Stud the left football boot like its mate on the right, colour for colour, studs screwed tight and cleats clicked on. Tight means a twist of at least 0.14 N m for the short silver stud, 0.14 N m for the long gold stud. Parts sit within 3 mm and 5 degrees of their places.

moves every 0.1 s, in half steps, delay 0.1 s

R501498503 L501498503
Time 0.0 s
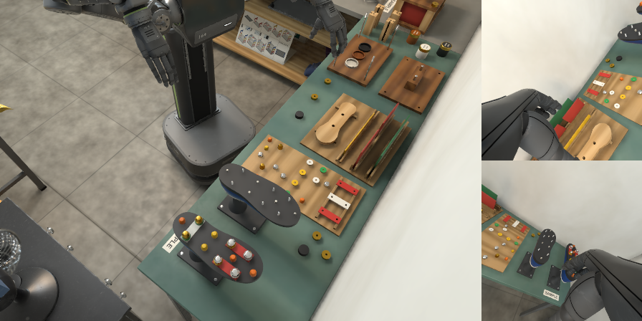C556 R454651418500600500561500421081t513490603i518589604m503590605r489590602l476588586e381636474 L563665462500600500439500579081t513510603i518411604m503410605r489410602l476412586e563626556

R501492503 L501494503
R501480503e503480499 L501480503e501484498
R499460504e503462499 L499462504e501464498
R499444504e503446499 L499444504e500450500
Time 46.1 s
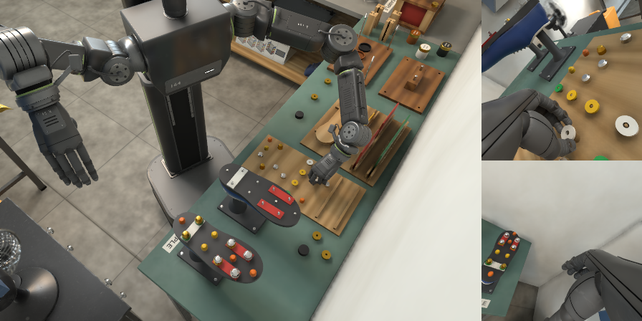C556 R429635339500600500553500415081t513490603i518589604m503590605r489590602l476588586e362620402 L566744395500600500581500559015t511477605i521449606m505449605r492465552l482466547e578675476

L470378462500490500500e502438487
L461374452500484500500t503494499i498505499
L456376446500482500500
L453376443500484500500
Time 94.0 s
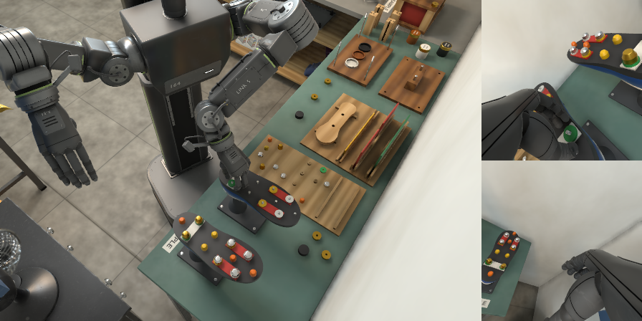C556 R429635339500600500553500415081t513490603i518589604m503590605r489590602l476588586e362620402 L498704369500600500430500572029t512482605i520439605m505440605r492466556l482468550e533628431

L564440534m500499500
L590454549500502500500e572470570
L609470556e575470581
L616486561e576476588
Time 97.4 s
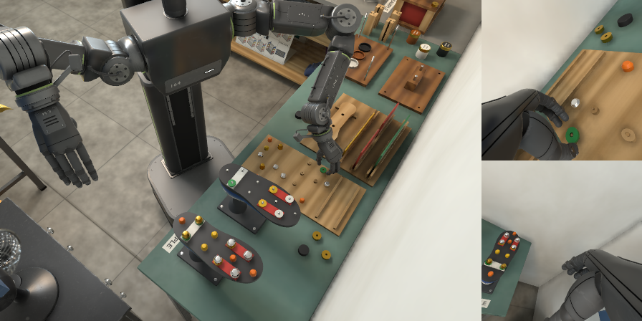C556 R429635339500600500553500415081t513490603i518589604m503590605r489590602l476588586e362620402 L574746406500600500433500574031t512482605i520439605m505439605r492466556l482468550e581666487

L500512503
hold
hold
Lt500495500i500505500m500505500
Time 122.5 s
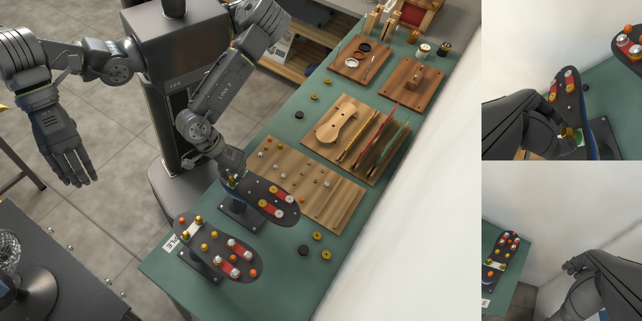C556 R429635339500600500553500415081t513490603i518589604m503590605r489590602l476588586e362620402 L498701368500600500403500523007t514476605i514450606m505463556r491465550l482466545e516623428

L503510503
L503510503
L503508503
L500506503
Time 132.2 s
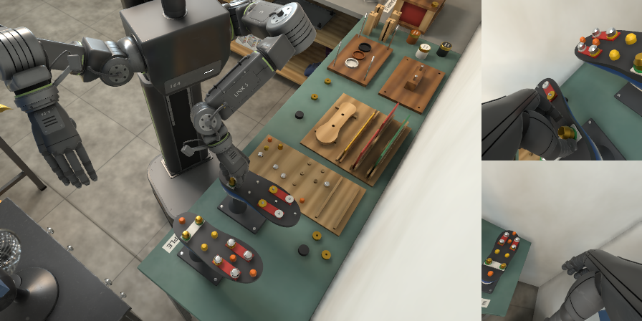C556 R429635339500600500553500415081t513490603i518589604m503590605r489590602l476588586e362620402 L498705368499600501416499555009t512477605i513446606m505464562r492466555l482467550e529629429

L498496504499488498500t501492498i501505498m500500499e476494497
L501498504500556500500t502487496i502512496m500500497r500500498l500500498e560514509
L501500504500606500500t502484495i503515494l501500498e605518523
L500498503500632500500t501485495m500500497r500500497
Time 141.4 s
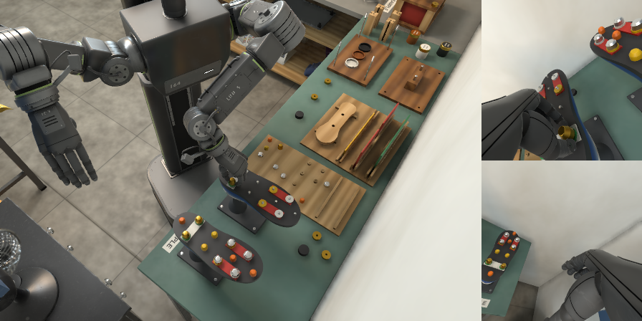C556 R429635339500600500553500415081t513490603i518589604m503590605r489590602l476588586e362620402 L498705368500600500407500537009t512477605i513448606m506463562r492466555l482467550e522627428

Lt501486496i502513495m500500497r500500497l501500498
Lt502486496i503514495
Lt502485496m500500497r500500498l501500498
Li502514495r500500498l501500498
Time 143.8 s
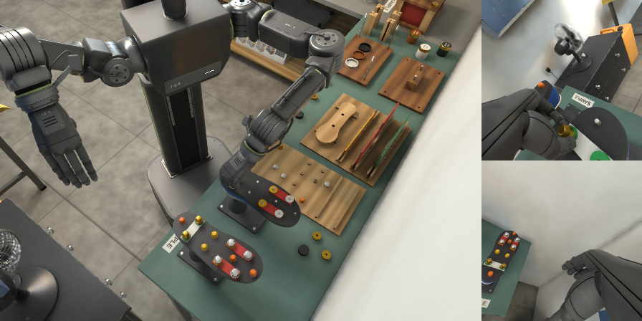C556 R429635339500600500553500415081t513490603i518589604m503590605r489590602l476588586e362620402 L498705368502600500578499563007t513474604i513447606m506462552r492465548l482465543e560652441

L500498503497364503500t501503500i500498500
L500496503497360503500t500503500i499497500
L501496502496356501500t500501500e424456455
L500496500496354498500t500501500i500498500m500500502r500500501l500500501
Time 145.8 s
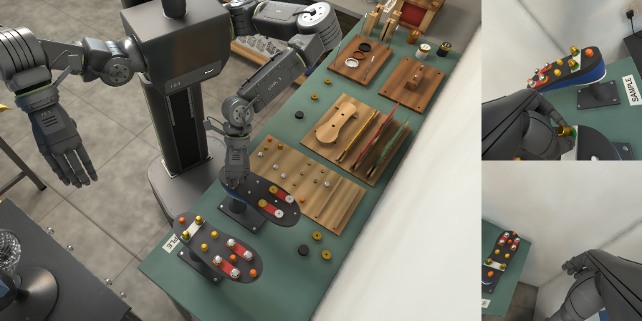C556 R429635339500600500553500415081t513490603i518589604m503590605r489590602l476588586e362620402 L498705368501600502512498599005t513473604i513448605m505463556r492466550l483467545e552635440

L500496500498634504500m500500498l500499499e540622497
L500496500498636504500i503516495
L501496502498606507500
Lt500489497i502512496r500499499
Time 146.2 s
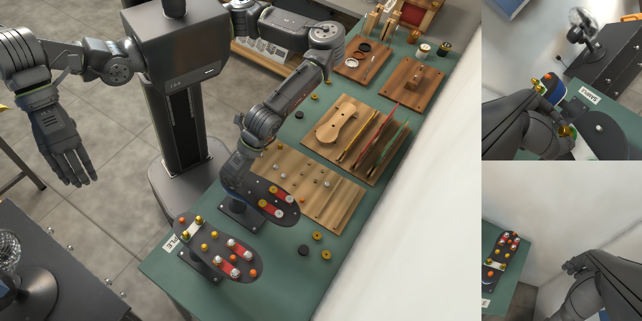C556 R429635339500600500553500415081t513490603i518589604m503590605r489590602l476588586e362620402 L498705368503600501577497564005t512474604i513448605m505463554r492465548l482466544e559652441

L501498504498490504500t500495499i500505498
L501498504500426500500t499500500i499499500r500501500e510438523
L501498504500386500500t500501500i500498500r500501501
L501498504498372501500t501502500i500498500
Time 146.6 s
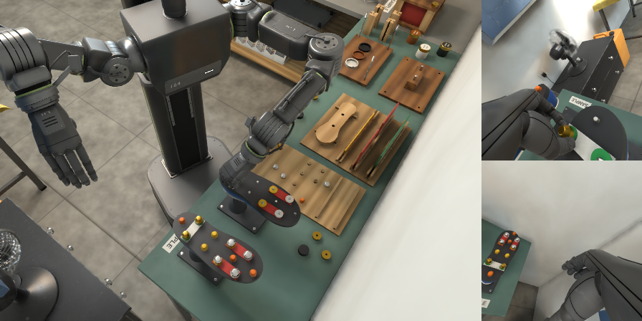C556 R429635339500600500553500415081t513490603i518589604m503590605r489590602l476588586e362620402 L498705368501600501583499556007t512474604i513447605m505463553r492465548l482466544e560655440

L501498504497366503500t501503500i500499500
L500496503497362503500t500503500i499498500
L500496500496358501500
L500496500496354498500i500499499e416466446
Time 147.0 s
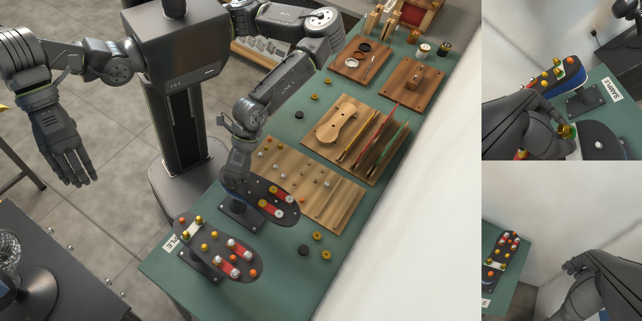C556 R429635339500600500553500415081t513490603i518589604m503590605r489590602l476588586e362620402 L498705369501600502522498597011t512477604i513444606m505463553r492466549l482466544e555638441

L500496500496354498500t500501500m500500502r500500501l500500501e394462441
L500496500496354498500t500499500m500502505r500501504l500501503e380466440
L500496503497354497500t500495500i500506501m500501509r500501507l500501506e366470446
L500496506500354497500t501495500i501509501m500500507e344462458
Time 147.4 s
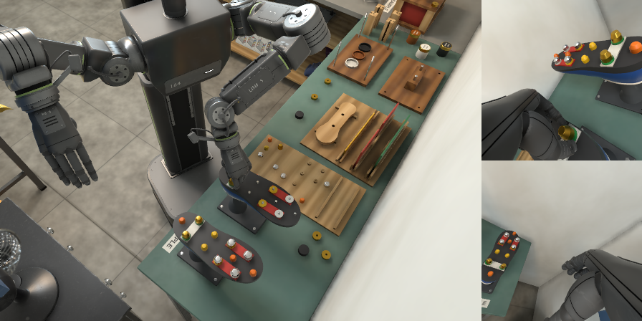C556 R429635339500600500553500415081t513490603i518589604m503590605r489590602l476588586e362620402 L498705368499600501444499583012t512478604i513443605m505464556r492466550l482467545e540632433

L498496507500382497500t501498500i500504500e360464473
L498496504499426498500t502494498i500501498m500499500r499499500
L497496503t502488497i501505497m500500497r500500498l500500498
Lt502486496i502510496r500500497l501500498
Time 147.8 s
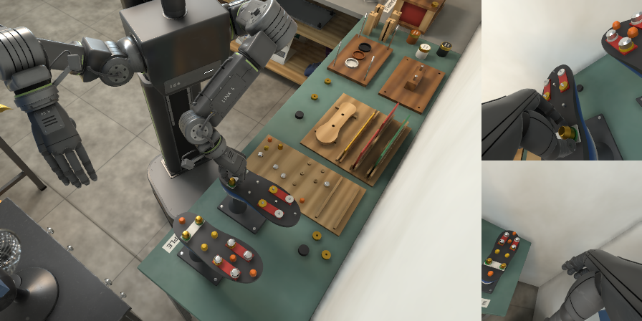C556 R429635339500600500553500415081t513490603i518589604m503590605r489590602l476588586e362620402 L498705368500600500404500528007t512476604i513448605m505463562r492467555l482467550e519626427

Lt501492498i501505498m500500497
Lt501494498i501503498m500500497r500500498l501499498
L500498503500510500500t501497499i500501500r500500498l500500498
L501500504502552499500i500501500m500500497r500500498l500500498e555510508
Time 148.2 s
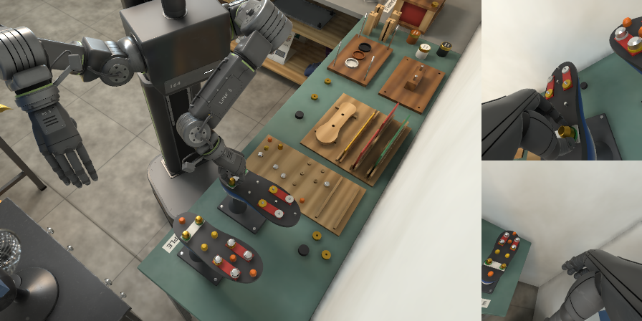C556 R429635339500600500553500415081t513490603i518589604m503590605r489590602l476588586e362620402 L498705368500600500403500523006t512474604i514448604m505463558r492467553l483467547e517626427

L503498503501594502500t501495499i500504499r500500498l500500498e604522519
L503498503501626502500t500495499r500499498
L501498502498638501500t499493498i501506498m500499498l500499499
L500498503498644501500t499491498i501506499r500499498l500499499
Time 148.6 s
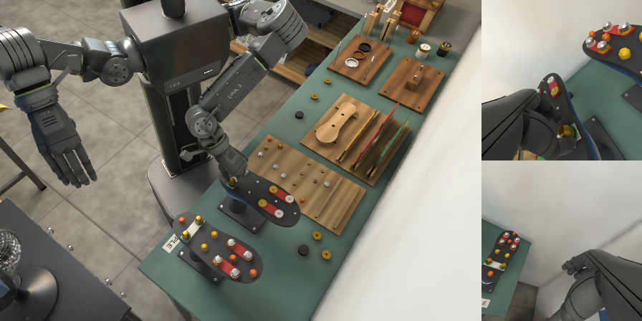C556 R429635339500600500553500415081t513490603i518589604m503590605r489590602l476588586e362620402 L498705368500600501421499561007t513475604i513448604m505463556r492466550l482467545e529628430

L498498504498644501500t499489497i501507498m500499498
L500498503498644501500t500488496i501509497l500499499e596530552
L501498504498640501500t500486496i501512496r499499499
L500498503497634503500t500487496i502512496l500499499
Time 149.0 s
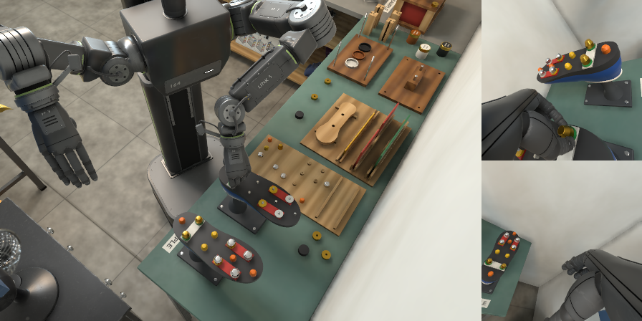C556 R429635339500600500553500415081t513490603i518589604m503590605r489590602l476588586e362620402 L498705368501600502490498600006t512473604i513448605m505462553r492466548l482466544e547631438

L498496501497628503500i502513496e563588517
L500498500497628503500i502513496r500499499
L503498500498634504500
L501498502497612505500
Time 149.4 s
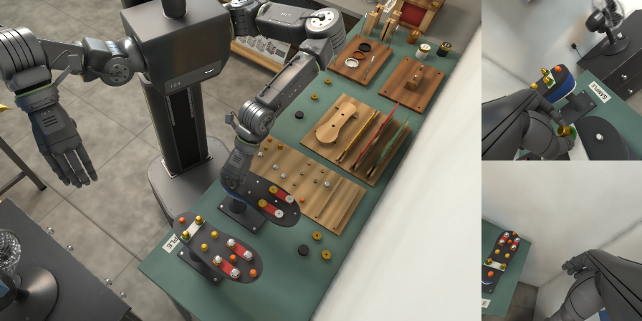C556 R429635339500600500553500415081t513490603i518589604m503590605r489590602l476588586e362620402 L498705368502600501561498579005t511473604i513448605m505462553r491464547l482465543e558643442

L500498503498572507500t500488496
L500498503498506504500t500494498i501506498
L501498502500438500500t499500500i500499500
L500498503500394497500t500501500
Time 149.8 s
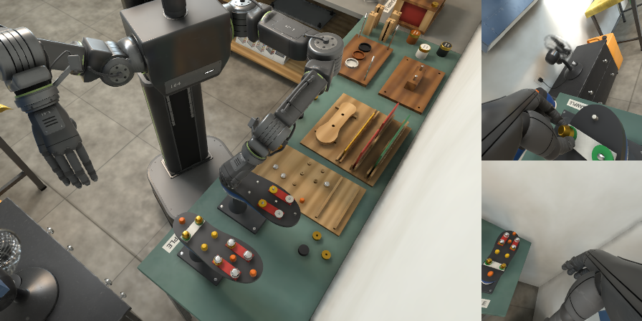C556 R429635339500600500553500415081t513490603i518589604m503590605r489590602l476588586e362620402 L498705368500600500590500544006t512474604i513448605m505462553r492464547l482465543e559656439

L500498503500376500500t500501500i500498500
L500498506498372501500t501502500i500498500e464404502
L500496506497366503500t501502500i500498500
L500496503496360501500
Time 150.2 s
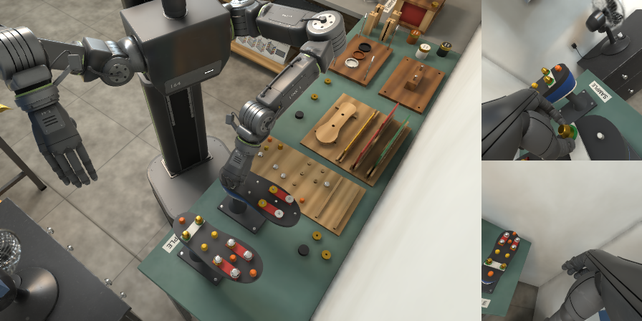C556 R429635339500600500553500415081t513490603i518589604m503590605r489590602l476588586e362620402 L498705368502600502545498589009t512475604i513445605m505462553r492464547l482465543e557640442

L500496500494356500500t500501500
L502496499496354498500e403470443
L500496500496354498500t500501500e381464442
L500496503497354497500t500496500i500503500m500501509r500502509l501503507e375474444
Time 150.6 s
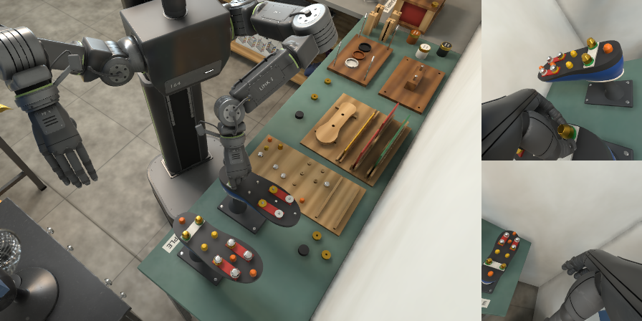C556 R429635339500600500553500415081t513490603i518589604m503590605r489590602l476588586e362620402 L498705368499600501468498595011t512477604i513443605m505462553r492464547l482465543e546634436

L500496506499354496500i500508500e353466453
L500496506500370497500t501500500i500503500e352466467
L498496504499412498500i500504500r500500502l500500502
L497496503499472498500t502494499i500503499
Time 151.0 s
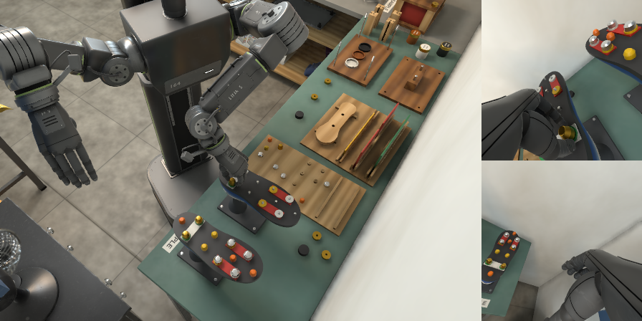C556 R429635339500600500553500415081t513490603i518589604m503590605r489590602l476588586e362620402 L498705368500600500409499542008t511477605i513448605m505463561r492466555l483468549e524627428

L500498503502544499500t501488497i501509497m500500498r500500498l500499499e545510506
L501500504502598499500t501486496i502512496m500500497l500500498e601518521
L501498504501628502500t500492498i501508498r500500497l501500498
L501498504498640501500t500491498i501508498m500500497l501500498
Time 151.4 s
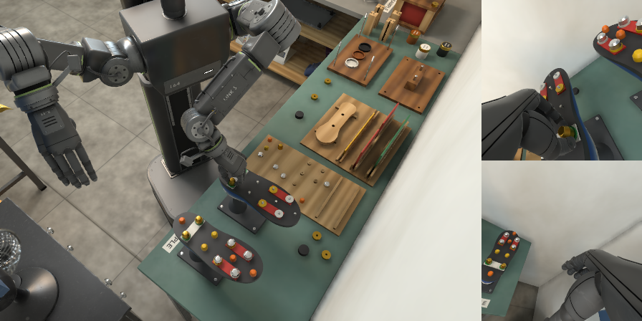C556 R429635339500600500553500415081t513490603i518589604m503590605r489590602l476588586e362620402 L498705368500600501412500548006t513474604i513449605m505463560r492466554l482467549e525627429

L500498503498644501500t500489497i502509497r500500498l501500498
L498498504498646501500t500487496i502511496m500500497r500500498l500500498
L500498506498644501500t500486495i502512495r500500498l500500498e593530552
L501498504498640501500i502513495m500500498r500500498l500500498
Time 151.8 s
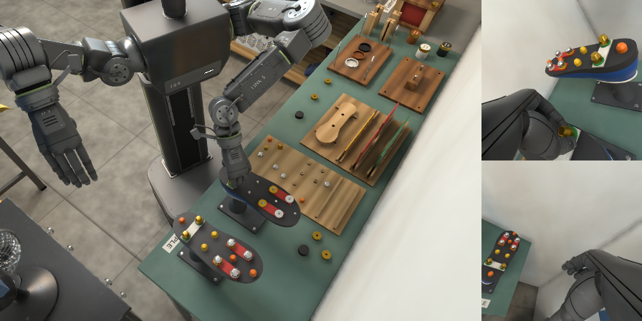C556 R429635339500600500553500415081t513490603i518589604m503590605r489590602l476588586e362620402 L498705368500600501474499597006t514474604i513449605m506463557r492466552l483467546e544630437

L500498503498634501500i502514495m500500498r500500498
L500496500497628503500t499489496m500500498r500500498l500499498e563602512
L500498500497630503500t499489497m500500498r500499498
L501498502498632504500
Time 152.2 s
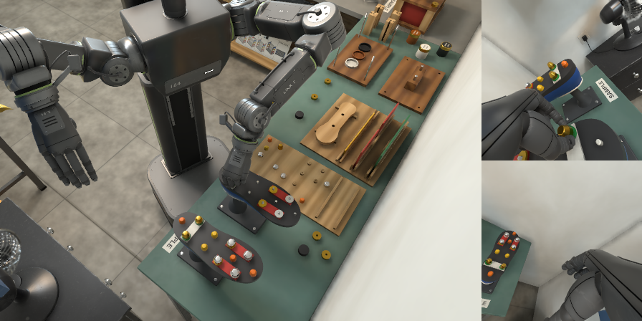C556 R429635339500600500553500415081t513490603i518589604m503590605r489590602l476588586e362620402 L497705368502600502549498587005t513473604i513448605m506463554r492466549l482467544e556639442

L503498503497606505500
L500496503498560507500t500489497i502512496m500499499l500499500
L501498502498490504500t500495499i501505499m500499500
L501498502500426500500t500500499i500499500m500500501l500501500
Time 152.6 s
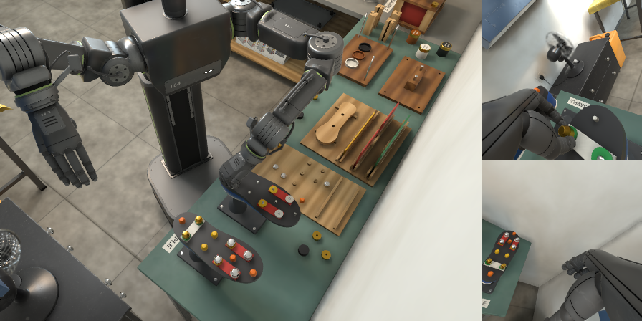C556 R429635339500600500553500415081t513490603i518589604m503590605r489590602l476588586e362620402 L498705368500600500590500544006t513474604i513449605m506463553r492465548l482466543e559656439

L501498504499388498500t500501500m500501501l500501500e493394522
L501498504498376501500t500502500i500498500
L500498506498372501500t500502500i500498500e462410499
L498498504498366501500t500503500i500498500
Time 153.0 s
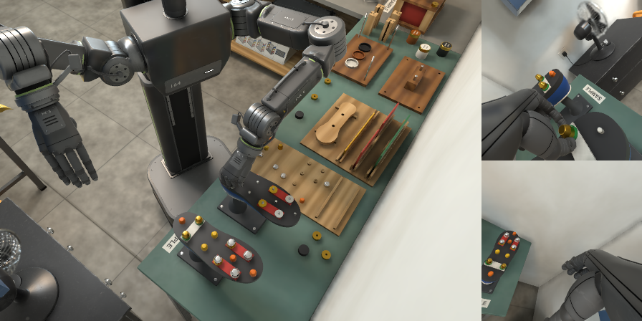C556 R429635339500600500553500415081t513490603i518589604m503590605r489590602l476588586e362620402 L498705368502600501558498582009t513476604i513446605m506463554r492465548l482466543e558643442

L501496502496358501500t500502500i500498500
L502494499494354500500e420468450
L500494500494354500500m500500502r500500502l501500501e398466443
L500496500496354498500t500501500m500500504r500500503l500500503e382468441
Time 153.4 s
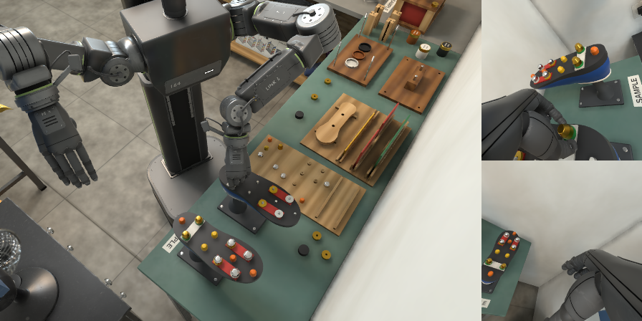C556 R429635339500600500553500415081t513490603i518589604m503590605r489590602l476588586e362620402 L498705369500600502484498599012t513478604i513443605m506463554r492465548l482466543e549635438

L500498503499354498500t500495500i500505500m500500508r500501507l500501507e372474444
L500498506500354497500t500495500e347466455
L498496507500378497500t500501500i500505500e358466470
L498494504500422497500t500499500i500504500
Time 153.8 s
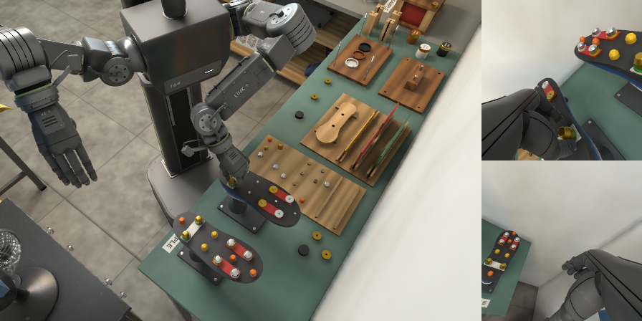C556 R429635339500600500553500415081t513490603i518589604m503590605r489590602l476588586e362620402 L498705368499600500416499554009t512477605i513446606m506463561r492467554l482468549e529629429

L498496504500484500500t501493498i501506498l500500499e473494497
L501498504500546500500t501487497i502511496m500500497r500500498l501500498e553514507
L501500504500592500500t501485495i502514494e607534516
L501498504500614500500t501486496r500500497l501500498e626540526
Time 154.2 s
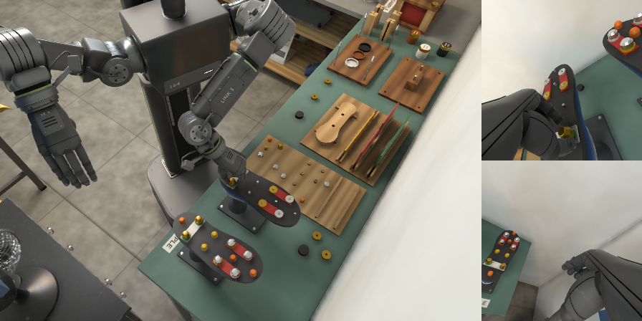C556 R429635339500600500553500415081t513490603i518589604m503590605r489590602l476588586e362620402 L498705368500600500406500535006t513475604i513449605m506463561r492467555l482467549e521626428

L500498503500622500500i502514495m500500497l501500498
L500498503498624501500t500486496r500500498
L498498504498626501500m500500497r500500498l500500498e594520551
L498498504498626501500
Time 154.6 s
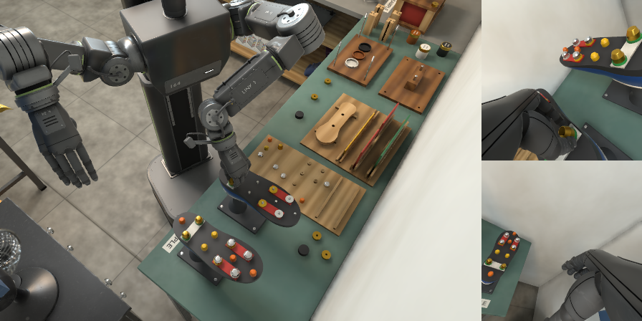C556 R429635339500600500553500415081t513490603i518589604m503590605r489590602l476588586e362620402 L498705368500600501447499585006t514474604i513449605m506463557r492467552l483467547e540632433

L501498504498626501500t499486496m500500498r500500498l500500498
L501498504498626501500
L501498504498624501500t499487496m500500498r499499498l500499498
L501498502497624503500
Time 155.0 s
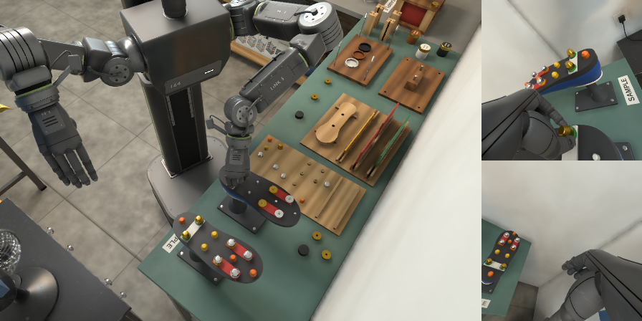C556 R429635339500600500553500415081t513490603i518589604m503590605r489590602l476588586e362620402 L498705368501600502516498599005t514473604i513448605m506463555r492467550l483467545e553636441

L501496502495604504500
L501496502497568505500t499489496m500499499r500499499l500499499
Lt499494498i501508498
Lt499500500i500500501m500500501r500500501l500501500
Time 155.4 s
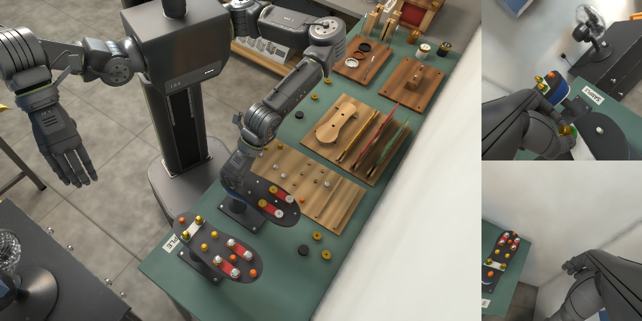C556 R429635339500600500553500415081t513490603i518589604m503590605r489590602l476588586e362620402 L498705368501600500569499572005t514473604i513448605m506463553r491466548l482466543e560647442

L500498503t499500500i500499500m500501501r500501501l500501501
Lt499501500i500499500
Lt499502500i500498499
Lt499502500i500497500
